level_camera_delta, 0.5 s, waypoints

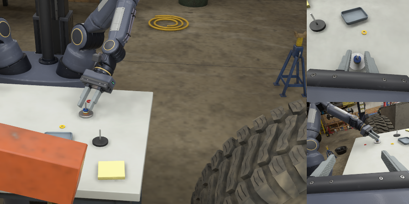R -576 734 1574, 100 7 5, 4 13 -99, 110. L -205 827 1461, -39 62 -68, -87 0 49, 30. Camera 866, 2 48 88, 100 -3 0

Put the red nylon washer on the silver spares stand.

R500500500500500500500 L500491568500500500500
